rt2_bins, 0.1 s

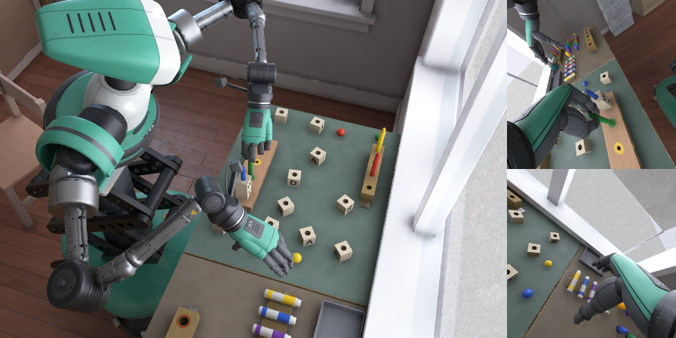R 561 -267 176, 0 0 -100, 100 0 0, 96, tips 15 -12 123, 21 106 124, 4 106 125, -13 107 122, -28 104 102. L 435 40 125, 1 1 -100, -19 98 0, 4, tips 16 -34 124, 24 -53 125, 6 -54 125, -10 -41 57, -22 -41 52. Base. Camera 708 -805 1157, -19 60 -78, 95 31 1

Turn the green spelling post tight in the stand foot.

0 128 128 128 128 128 128 0 128 128 128 128 128 128 128 128 128 128 128 128 128 128 128 128 128 128 128 127 86 255 128 128 128 128 128 128 128 128 128 128 128 128 128 128 128 128 128 128
